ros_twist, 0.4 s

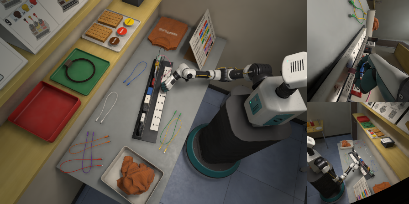R 559 -334 71, 76 -22 -61, 28 96 1, 0, tips 19 39 105, 22 50 107, 7 45 63, -10 43 56, -22 42 51. Base. Camera 687 436 1352, -5 -45 -89, -100 6 2

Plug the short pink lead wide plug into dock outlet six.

twist: {linear: {x: 0.000, y: 0.000, z: 0.000}, angular: {x: 0.00, y: 0.00, z: 0.00}}
gripper: {position: 0.000}
thumb: {thumb_x: -0.002, thumb_y: 0.001, thumb_z: 0.004}
index: {index_x: 0.000, index_y: 0.002, index_z: 0.000}
middle: {middle_x: 0.000, middle_y: 0.000, middle_z: 0.000}
ring: {ring_x: 0.000, ring_y: 0.000, ring_z: 0.000}
little: {little_x: -0.001, little_y: 0.000, little_z: 0.002}
cmd_vel: {linear: {x: 0.000, y: 0.000}, angular: {z: 0.000}}
